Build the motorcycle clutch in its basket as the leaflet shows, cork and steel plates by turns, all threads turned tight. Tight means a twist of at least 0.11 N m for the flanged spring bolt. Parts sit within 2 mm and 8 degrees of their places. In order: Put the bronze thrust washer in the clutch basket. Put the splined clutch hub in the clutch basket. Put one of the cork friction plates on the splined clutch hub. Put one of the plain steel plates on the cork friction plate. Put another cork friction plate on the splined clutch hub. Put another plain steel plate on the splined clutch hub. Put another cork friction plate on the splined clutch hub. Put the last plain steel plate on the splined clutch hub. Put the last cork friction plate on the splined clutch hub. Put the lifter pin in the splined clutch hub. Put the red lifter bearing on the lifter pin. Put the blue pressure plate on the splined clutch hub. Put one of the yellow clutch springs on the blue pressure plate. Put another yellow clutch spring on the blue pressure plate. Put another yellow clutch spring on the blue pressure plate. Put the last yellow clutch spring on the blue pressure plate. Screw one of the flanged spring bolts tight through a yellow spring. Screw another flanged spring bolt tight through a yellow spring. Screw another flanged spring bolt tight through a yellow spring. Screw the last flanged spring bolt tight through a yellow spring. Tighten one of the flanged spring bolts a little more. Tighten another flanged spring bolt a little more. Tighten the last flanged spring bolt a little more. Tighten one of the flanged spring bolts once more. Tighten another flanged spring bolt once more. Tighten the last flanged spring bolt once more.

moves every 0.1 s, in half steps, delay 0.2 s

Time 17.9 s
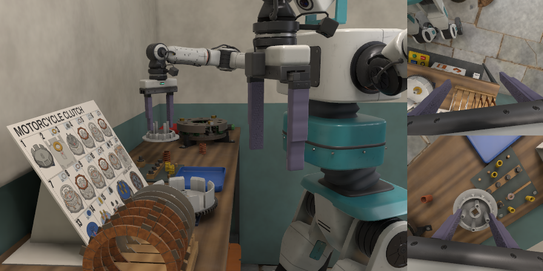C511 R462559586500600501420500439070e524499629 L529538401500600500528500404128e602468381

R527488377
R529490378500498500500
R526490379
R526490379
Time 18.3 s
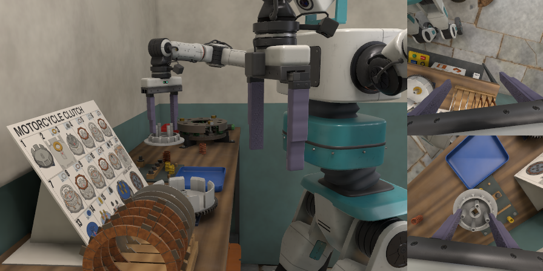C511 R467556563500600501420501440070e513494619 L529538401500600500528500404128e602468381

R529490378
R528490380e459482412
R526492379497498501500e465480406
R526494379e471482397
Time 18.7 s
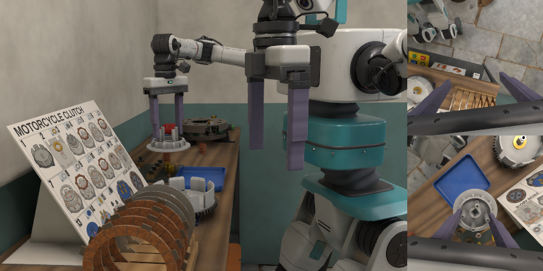C511 R474555532500600501421501439070e501491601 L529538401500600500528500404128e602468381

R526494379
R526496379
R528500380
R527506381498498499500
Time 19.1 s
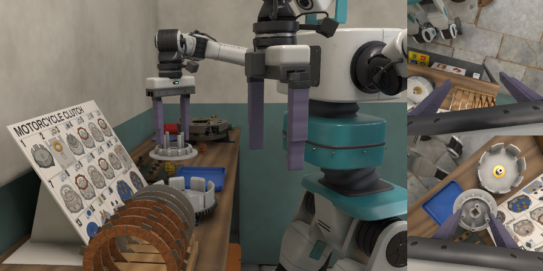C511 R480554504500600501421501438070e494488578 L529538401500600500528500404128e602468381

R524514389
R517526416
R511534446
R504534476
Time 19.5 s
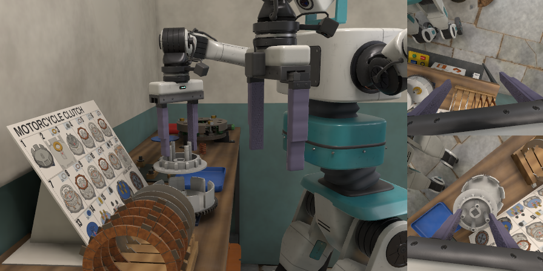C511 R486555478501600501422501438070e494489552 L529538401500600500528500404128e602468381

R500528494
R497516501
hold
hold
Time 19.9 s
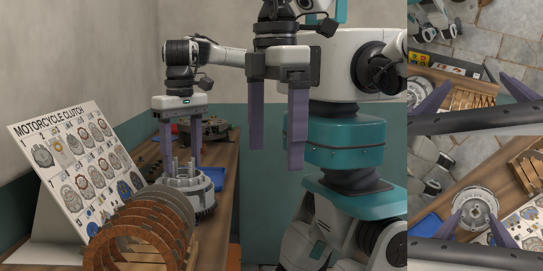C511 R488563471500600500422500438070e495493545 L529538401500600500528500404128e602468381

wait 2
R500506500
R500514500500498500500
R501518503
R502516501
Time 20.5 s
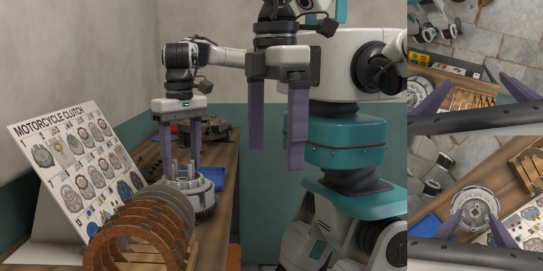C511 R487564471500600500422500438070e495494545 L529538401500600500528500404128e602468381

R500514500
R500510500
hold
hold
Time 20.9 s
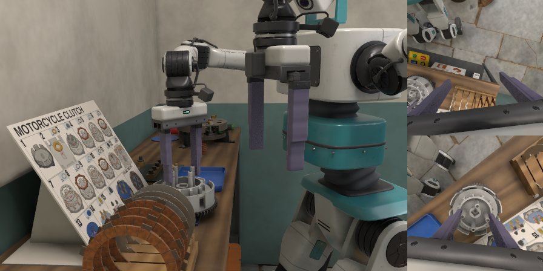C511 R488568471501600500422501437070e494496545 L529538401500600500528500404128e602468381

R498500499
R498496499
R498500499
R500502500
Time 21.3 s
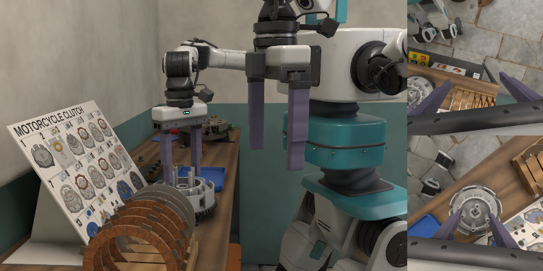C511 R487568471501600500422501437070e494496545 L529538401500600500528500404128e602468381

R500502500
R500500500
hold
hold
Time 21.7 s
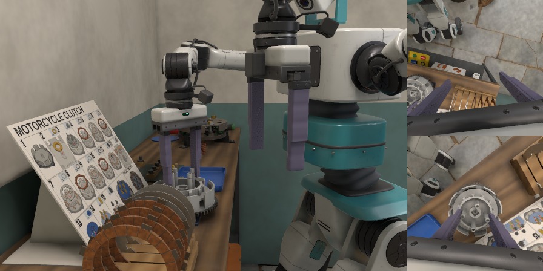C511 R487569471501600500422501437070e494496545 L529538401500600500528500404128e602468381

R500504500
R500512500
R500514500
R502510501
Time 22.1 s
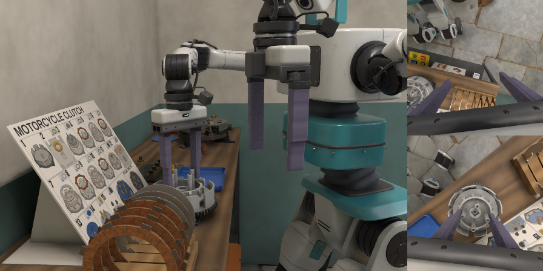C511 R487570471501600500422500437070e494496545 L529538401500600500528500404128e602468381

R502504501
R500500500
hold
hold
R500500500500500500512
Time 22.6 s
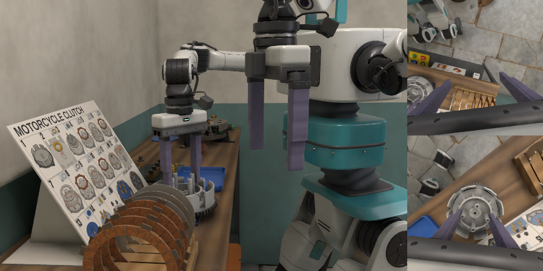C511 R487572471500600500422500437070e494498545 L529538401500600500528500404128e602468381

hold
hold
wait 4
R500488500
R499470502500498500460
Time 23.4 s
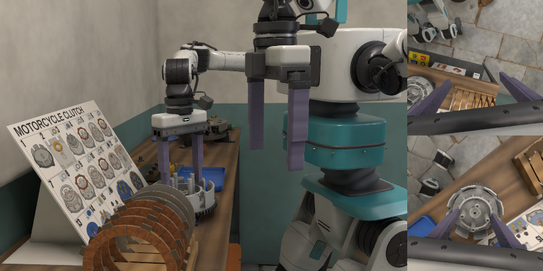C511 R487572471500600500422500437082e494498545 L529538401500600500528500404128e602468381

R494448508500486500460
R488432519500470500460
R474424537500452500500
R461424553500438500460
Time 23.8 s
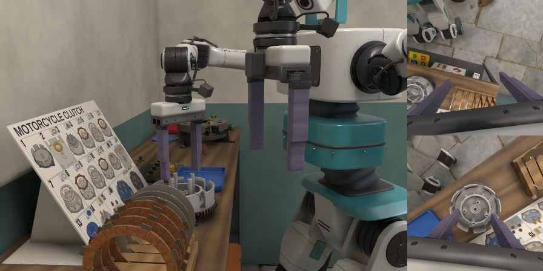C511 R486564472500600500428500431082e494495546 L529538401500600500528500404128e602468381

R456430564500436500471
R462438566502440501500e501470556
R474450558502452501500
R487462549502464501500
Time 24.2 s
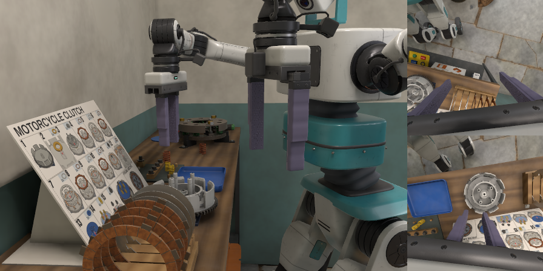C511 R478548484500600499465499406027e493488556 L529538401500600500528500404128e602468381

R494474536502478501500
R497484523500490500500
R500492511
hold
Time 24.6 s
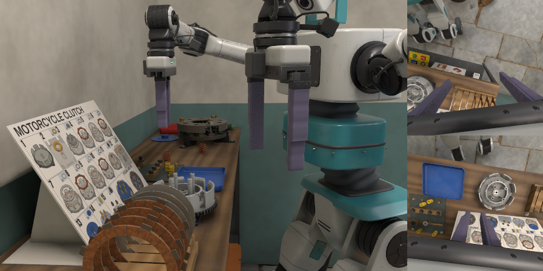C511 R475540494499600500488500401026e494484566 L529538401500600500528500404128e602468381

hold
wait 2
L496502498500504504500
L492504494503508510500
L489504491504512517500
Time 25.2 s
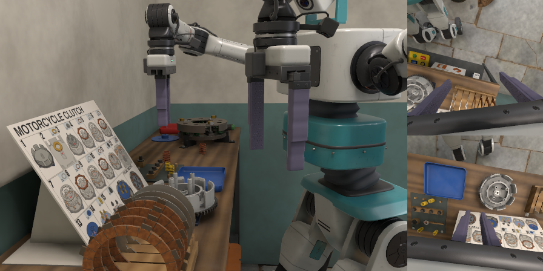C511 R475539495500600500489499401026e494484567 L529538401500600500528500404128e602468381

L485504489503516523500e535556478
L479504487502520527500e538570477
L474502485500522530500e539578479
L469498485500522537500
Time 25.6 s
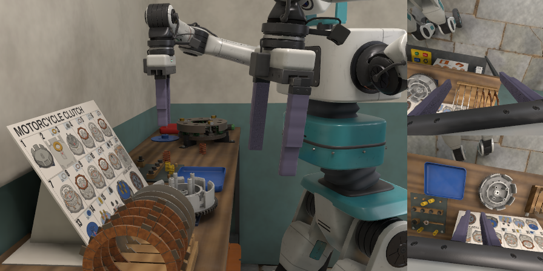C511 R475539495500600500489499401026e494484567 L527539400490600502520504402128e607476378

L470494488497520538500
L470492488496516537500
L472490489494514534500
L477488488494512530500
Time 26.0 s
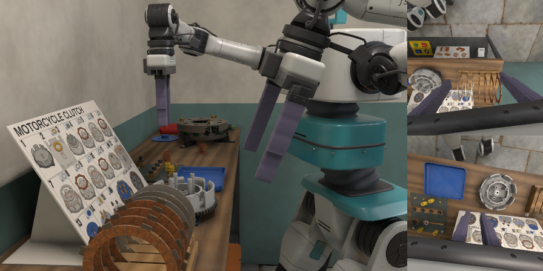C511 R475539495500600499489499401026e494484567 L521539396466594506502508400128e616495374

L482488491495508524500
L488490493495504517500
L493494497496502509500
hold
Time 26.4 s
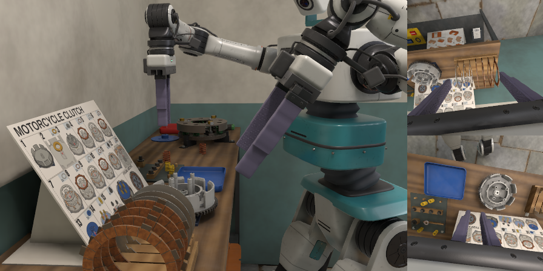C511 R475539495500600500489499401026e494484567 L515536394443582507490502401128e621512375

hold
hold
L504496500502500505460
L504496500503500514460
